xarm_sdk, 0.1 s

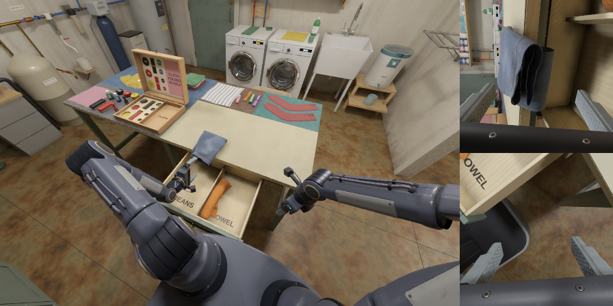R 368 -70 943, 9 14 -99, 86 -50 1, 90. L 435 419 825, 95 0 -32, -32 0 -95, 106. Base. Head 24 50. Camera 43 33 1564, 59 26 -77, 41 -91 0
right.set_servo_cartesian([367.6, -70.3, 943.4, 179.6, -9.4, 59.8])
right.set_gripper_position(696)
left.set_servo_cartesian([435.2, 418.9, 824.6, -108.5, -0.2, -89.9])
left.set_gripper_position(819)
base.move(0.0, 0.0, 0.0)
head.move(24.1, 49.9)

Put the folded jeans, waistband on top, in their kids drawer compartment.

right.set_servo_cartesian([367.6, -70.3, 943.4, 179.7, -9.4, 59.8])
left.set_servo_cartesian([453.8, 418.9, 819.1, -106.3, -0.4, -89.9])
base.move(0.1, 0.0, 0.0)
